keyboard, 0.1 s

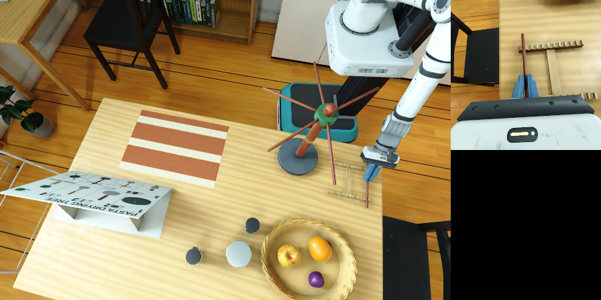R 531 945 266, -14 80 -59, -97 0 23, 7. Base. Camera 1719, -2 93 38, 100 2 0

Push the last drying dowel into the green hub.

> r14 s1 l1 x7
